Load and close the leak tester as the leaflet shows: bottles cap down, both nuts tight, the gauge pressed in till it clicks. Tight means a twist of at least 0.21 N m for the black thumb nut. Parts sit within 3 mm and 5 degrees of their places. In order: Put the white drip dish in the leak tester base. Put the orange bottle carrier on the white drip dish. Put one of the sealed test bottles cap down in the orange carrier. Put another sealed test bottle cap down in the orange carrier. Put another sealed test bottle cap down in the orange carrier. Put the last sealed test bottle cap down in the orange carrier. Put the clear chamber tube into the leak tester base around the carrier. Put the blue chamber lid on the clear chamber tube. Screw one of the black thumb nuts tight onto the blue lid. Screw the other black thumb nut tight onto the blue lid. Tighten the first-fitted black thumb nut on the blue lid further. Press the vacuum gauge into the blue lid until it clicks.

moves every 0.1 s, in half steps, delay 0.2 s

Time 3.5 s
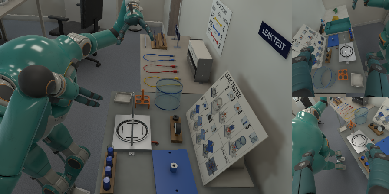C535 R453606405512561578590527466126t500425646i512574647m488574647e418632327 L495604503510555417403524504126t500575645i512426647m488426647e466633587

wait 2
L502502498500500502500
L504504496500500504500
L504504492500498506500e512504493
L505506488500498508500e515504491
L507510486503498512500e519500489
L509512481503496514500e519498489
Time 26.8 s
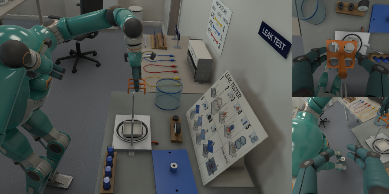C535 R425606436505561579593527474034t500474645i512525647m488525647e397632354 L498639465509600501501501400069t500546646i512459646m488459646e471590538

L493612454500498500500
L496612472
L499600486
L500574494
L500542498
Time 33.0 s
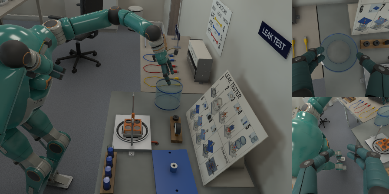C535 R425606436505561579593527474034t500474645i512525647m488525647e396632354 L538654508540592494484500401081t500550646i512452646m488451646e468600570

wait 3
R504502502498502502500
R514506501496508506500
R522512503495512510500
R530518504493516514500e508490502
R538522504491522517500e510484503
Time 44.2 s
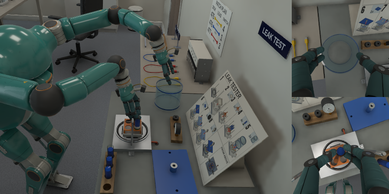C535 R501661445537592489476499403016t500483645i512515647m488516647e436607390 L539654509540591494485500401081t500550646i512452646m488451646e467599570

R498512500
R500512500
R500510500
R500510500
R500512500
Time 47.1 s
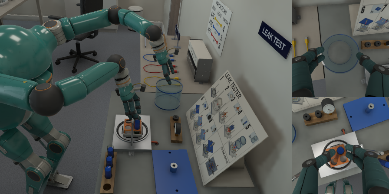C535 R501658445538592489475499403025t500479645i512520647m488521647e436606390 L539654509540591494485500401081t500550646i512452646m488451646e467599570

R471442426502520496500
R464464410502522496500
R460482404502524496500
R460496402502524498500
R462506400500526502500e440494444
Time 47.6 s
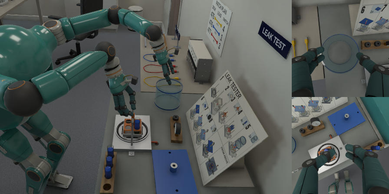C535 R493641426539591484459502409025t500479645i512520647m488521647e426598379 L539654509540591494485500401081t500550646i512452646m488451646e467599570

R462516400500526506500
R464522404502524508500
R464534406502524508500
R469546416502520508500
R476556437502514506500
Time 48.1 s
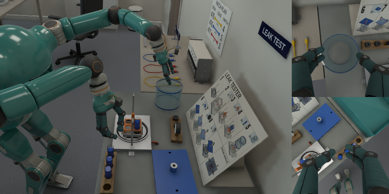C535 R482645399532592477439502421025t500479645i512520647m488521647e410598363 L539654509540591494485500401081t500550646i512452646m488451646e467599570

R485558459500510504500
R493542480500506502500
R498522494
R500510500
R500506500
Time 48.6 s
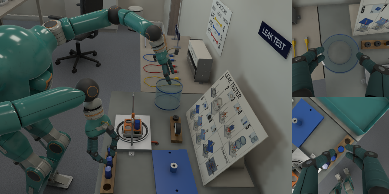C535 R478658386526594476431500428025t500479645i512520647m488521647e402603357 L539654509540591494485500401081t500550646i512452646m488451646e467599570

hold
hold
hold
R502520500t500495500i500505500m500504500
R502538500500500502500
R502544500
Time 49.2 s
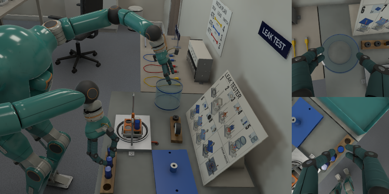C535 R478659386526594476431500428025t500479645i512520647m488521647e402603357 L539654509540591494485500401081t500550646i512452646m488451646e467599570

R502536500m500502500e502508498
R500526500e502502500
R500518500502500500500
R498512500
R500506500
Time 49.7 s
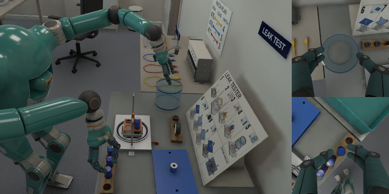C535 R478668386525594476430500428034t500474645i512525647m488525647e403606357 L539654509540591494485500401081t500550646i512452646m488451646e467599570

hold
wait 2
Rt500505500i500495500m500495500
hold
Rt500505500i500495500m500495500
Rt500505500i500495500m500495500
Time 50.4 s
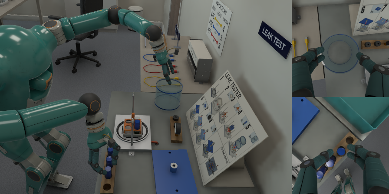C535 R478670386525594476430500428033t500475645i512524647m488524647e403607357 L539654509540591494485500401081t500550646i512452646m488451646e467599570

Rt500505500i500495500m500495500
Rt500505500i500495500m500495500
Rt500502500i500494500m500497500
Rt500501500i500499500m500498500
Rt500505498i500497498m500496498
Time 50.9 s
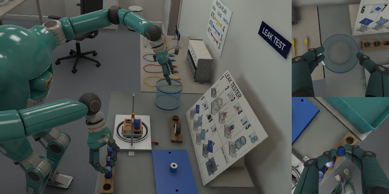C535 R478670386525594476430500428018t500482646i512517647m488517647e403607357 L539654509540591494485500401081t500550646i512452646m488451646e467599570

Rt500509496i500494497m500493497
Rt500512495i500492496m500491496
Ri500492498m500491497
R500486500
R500462500
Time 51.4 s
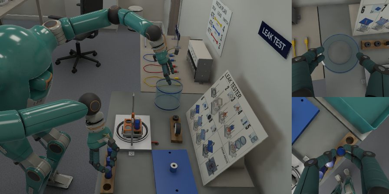C535 R478670386525594476430500428016t500483645i512515646m488516646e403607357 L539654509540591494485500401081t500550646i512452646m488451646e467599570

R500436500500498500500i500493497
R500416502498496500500
R500398506498490500500
R503384510500482502500t500507497i500495498m500494498
R505374518500476502500t500507498
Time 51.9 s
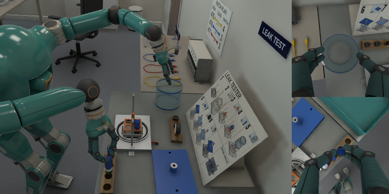C535 R478654387525594477432500426016t500483645i512515646m488516646e402603357 L539654509540591494485500401081t500550646i512452646m488451646e467599570

R510376527500470500500e509452519
R513380541500462500500
R517384553500452502500t500509497m500493498
R522400567500444502500t500510496i500494498
R527412581500436502500t500511496i500493498m500491497
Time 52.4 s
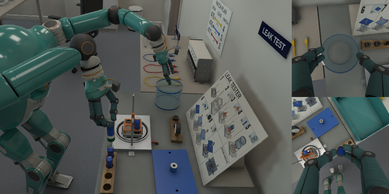C535 R480621395531594485457500410016t500483645i512515646m488516647e404591361 L539654509540591494485500401081t500550646i512452646m488451646e467599570

R532428590498430502500
R534444594498428502500t500510496
R534464598500428502500i500492497
R536482604500430502500
R536506604500430502500
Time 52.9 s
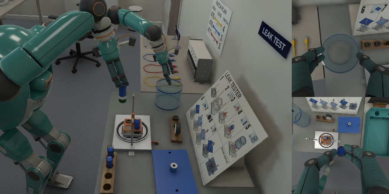C535 R488600419532595505520499402016t500483645i512516646m488517647e417583375 L539654509540591494485500401081t500550646i512452646m488451646e467599570

R534532598498432500500
R531560584498436500500t500507498i500495499m500493498
R526586571500442500500
R519608555500450500500e527554512
R514620539500458500500
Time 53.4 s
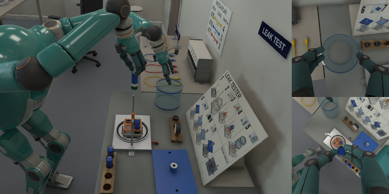C535 R497608445521595522574499433016t500483645i512516647m488517647e431586392 L539654509540591494485500401081t500550646i512452646m488451646e467599570

R510624527500466500500
R507626518500474500500
R505618510500480500500
R502604504500484500500
R500574502500490500500
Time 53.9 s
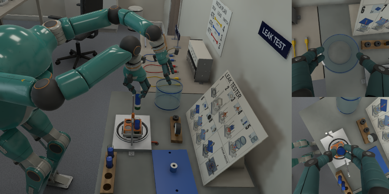C535 R501641454513595527592499461016t500483645i512516647m488517647e437604393 L539654509540591494485500401081t500550646i512452646m488451646e467599570

R500542500
R500518500
R500508500500500500500
R500504500
hold
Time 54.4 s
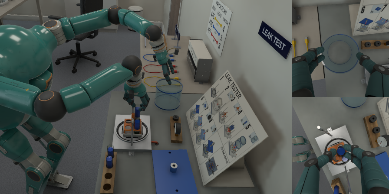C535 R501656455511595528594499467016t500483645i512516647m488517647e437613392 L539654509540591494485500401081t500550646i512452646m488451646e467599570

hold
hold
R500500498502500500500
R502504498506500500500
R502510498506500498500
R502512500
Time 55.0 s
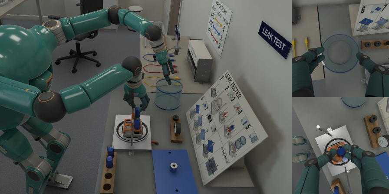C535 R501656454511595529594499467016t500483645i512516647m488517647e437614391 L539654509540591494485500401081t500550646i512452646m488451646e467599570

R500510500
R500510502
R500510500
R500510500
R498510500
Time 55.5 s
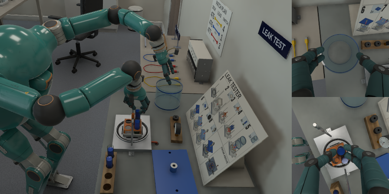C535 R501659454512594531594499467016t500483645i512516647m488517647e436616390 L539654509540591494485500401081t500550646i512452646m488451646e467599570

R498512500
R500512500
R500510500
R500510500
R500510500
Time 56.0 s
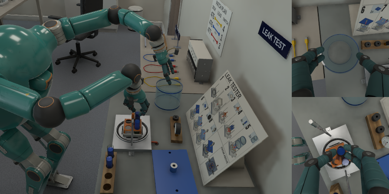C535 R501662454512594531594499467016t500483645i512516647m488517647e436618390 L539654509540591494485500401081t500550646i512452646m488451646e467599570

R500510500
R500510500
R500512500
R500512500
R500508500
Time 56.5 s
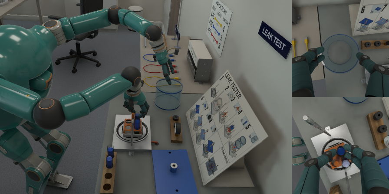C535 R501665454512594531594499467016t500483645i512516647m488517647e436619390 L539654509540591494485500401081t500550646i512452646m488451646e467599570

Rt500508497i500494498
Rt500509496i500493497m500492497
R500500500500500500500t500510496i500492497m500491497
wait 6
R498500498t500507497i500495498m500494498
hold
hold
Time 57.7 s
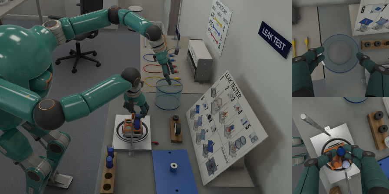C535 R501666454512594531594499467015t500483645i512515646m488516647e436620389 L539654509540591494485500401081t500550646i512452646m488451646e467599570

hold
Rt500504499i500497499m500497499
Rt500500501i500500501m500499500
Rt500498500i500501500m500501500
Rt500497500i500503500m500503500
hold
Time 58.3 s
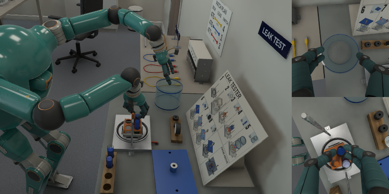C535 R501666454512594531594498467018t500482646i512516647m488517647e436620389 L539654509540591494485500401081t500550646i512452646m488451646e467599570

hold
Ri500502500m500502500
Ri500502500
R500486500t500499500
R500464500
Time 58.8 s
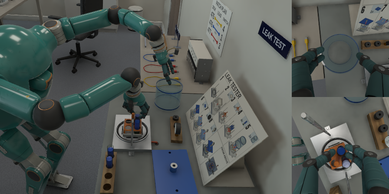C535 R501666454512594531594499467023t500479646i512519647m488520647e436620389 L539654509540591494485500401081t500550646i512452646m488451646e467599570

R494446494500508500500
R481440487500522500500
R466446474502538500500
R454462463502552498500
R447478453502560498500
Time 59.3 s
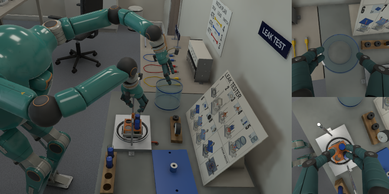C535 R498654452516594530590499457025t500478646i512520647m488521647e435614387 L539654509540591494485500401081t500550646i512452646m488451646e467599570

R447492449504564500500
R453500447504568500500
R459504446502568498500
R465508448502566498500
R471512448502566500500e470486476
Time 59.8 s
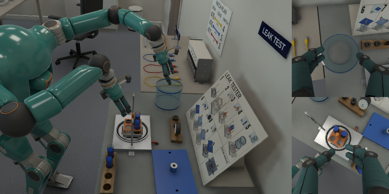C535 R485650438532593517550499414025t500478646i512520647m488521647e422609371 L539654509540591494485500401081t500550646i512452646m488451646e467599570

R475514447502568500500
R481512447500568498500
R485516443500568498500
R488514439500566498500
R492514434500566498500
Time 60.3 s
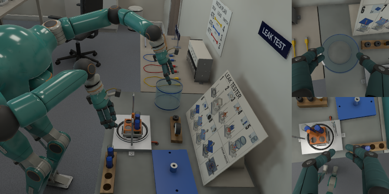C535 R478654423538592495489499401025t500478646i512520647m488521647e414607364 L539654509540591494485500401081t500550646i512452646m488451646e467599570

R498514430500566496500
R502516432498560498500
R506514436498550498500
R507510449498536498500e496496498
R504506470500520500500
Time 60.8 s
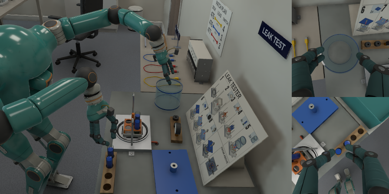C535 R476658404530592474435500424025t500478646i512520647m488521647e411608362 L539654509540591494485500401081t500550646i512452646m488451646e467599570

R503502486500508500500
R502504494500504500500
R502500496
hold
hold
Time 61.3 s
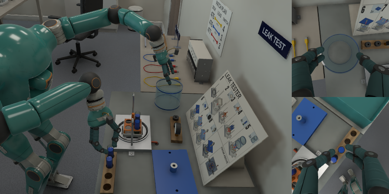C535 R477659398527592470424500435025t500478646i512520647m488521647e410608361 L539654509540591494485500401081t500550646i512452646m488451646e467598570

hold
R500520498498500500500t500495500i500505500m500504500
R500538498
R500542498i500504500
R500534500t500499500
R500526500
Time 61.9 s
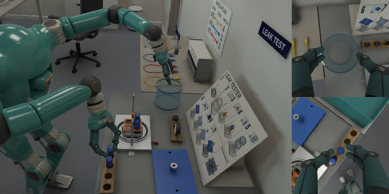C535 R477662397526591469424500435029t500476646i512522647m488522647e410610361 L539654509540591494485500401081t500550646i512452646m488451646e467598570

R500516500
R500510500
R500506502
hold
R500500500
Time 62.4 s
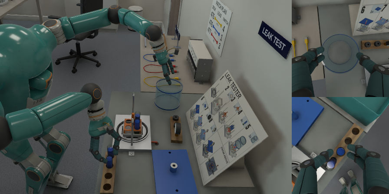C535 R478670397527591469424500435034t500474646i512525647m488525647e411613361 L539654509540591494485500401081t500550646i512452646m488451646e467598570

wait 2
Rt500505500i500495500m500494500
hold
Rt500505500i500495500m500494500
Rt500505500i500495500m500494500
Rt500505500i500495500m500494500
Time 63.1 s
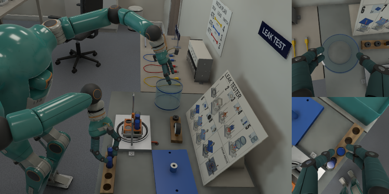C535 R478670397527591469424500435026t500478646i512521647m488520647e411613361 L539654509540591494485500401081t500550646i512452646m488451646e467598570

Rt500505500i500495500m500494500
Rt500500499i500495500m500499500
Ri500494500
Rt500506498i500497499m500495498
Rt500511497i500496498m500492497
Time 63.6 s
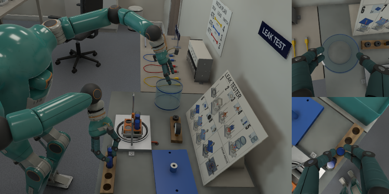C535 R478670397527591469424500435018t500481646i512516647m488516648e411613361 L539654509540591494485500401081t500550646i512452646m488451646e467598570

hold
Rm500492497
R500488500i500495497
R500466500
R500444500
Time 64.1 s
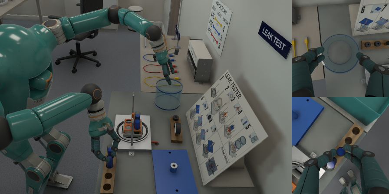C535 R478670397526591469424500435016t500483645i512515647m488516647e411613361 L539654509540591494485500401081t500550646i512452646m488451646e467598570

R500428500500498500500
R500414502
R498404506500496500500
R497398512500494500500
R493398520500494502500e505448516
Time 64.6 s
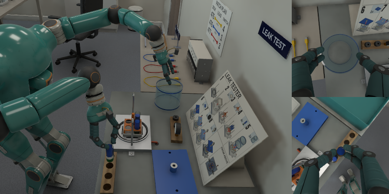C535 R477651398527591470425500434016t500483645i512515646m488516647e410606361 L539654509540591494485500401081t500550646i512452646m488451646e467598570

R490406535500492502500e505436522
R487414549500490502500e506432528
R488436565500488502500e512442531
R489466579502486502500e520456537
R495496586502484502500e526468538
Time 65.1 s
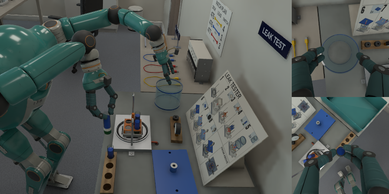C535 R475626407529592472431500427016t500483645i512515646m488516647e411591366 L539654509540591494485500401081t500550646i512452646m488451646e467599570

R504524592502482502500e539488544
R514542591502482502500e549506547
R521552585502482502500e551518547
R531556580502482500500e549524547
R537560574502482500500e549528553
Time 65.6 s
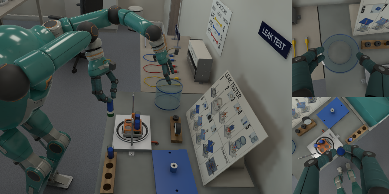C535 R475628429531592477442499418016t500483645i512515646m488516647e420585378 L539654509540591494485500401081t500550646i512452646m488451646e467599570

R542562570500484502500
R546562563502486500500t500510497i500494499m500490497
R543564553502488500500t500511496i500493498m500489496
R534560538502492500500
R521548523t500511496
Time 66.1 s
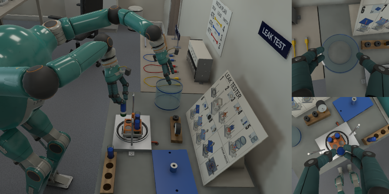C535 R487646451533593484456499410016t500483645i512515646m488516647e434593392 L539654509540591494485500401081t500550646i512452646m488451646e467599570

R509530509500498500500
R502514502
R500506500
R500504500
hold
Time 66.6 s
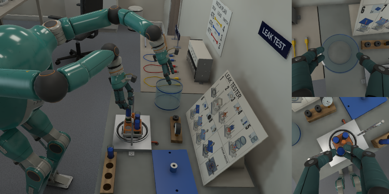C535 R491656455533593485459499409015t500483645i512515646m488516647e438599397 L539654509540591494485500401081t500550646i512452646m488451646e467599570

hold
hold
R500502500500500498500
R502506500
R502510498
R500512500
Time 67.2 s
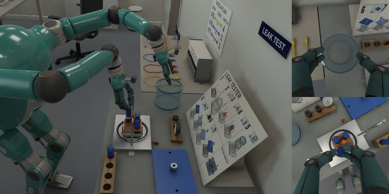C535 R491656455534593485459500409015t500483645i512515646m488516647e438600397 L539654509540591494485500401081t500550646i512452646m488451646e467599570

R500512500
R500510500
R500510500
R500512500
R500512500
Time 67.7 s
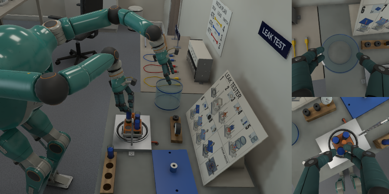C535 R491659455534593485459500409015t500483645i512515646m488516647e438601397 L539654509540591494485500401081t500550646i512452646m488451646e467599570

R498510500
R498510500
R500512500
R500512500
R500510500
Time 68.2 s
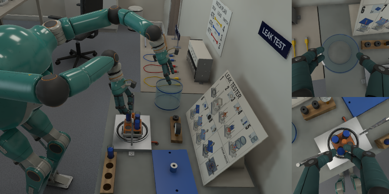C535 R491662455534593485459500409015t500483645i512515646m488516647e438603397 L539654509540591494485500401081t500550646i512452646m488451646e467599570

R500510500
R500510500
R500510500
R500512500
R500510500
